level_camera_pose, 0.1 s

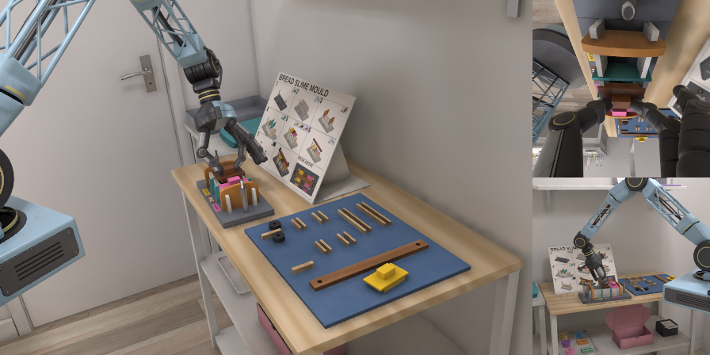R -163 524 1247, 16 89 -42, 94 -1 35, 26, tips 0 -26 175, 30 94 177, 0 23 177, -30 94 177. Camera 633, -4 42 91, 99 11 0
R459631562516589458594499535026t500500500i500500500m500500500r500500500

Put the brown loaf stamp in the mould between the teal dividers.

R459633562517589458593499536011t500510497m500484494
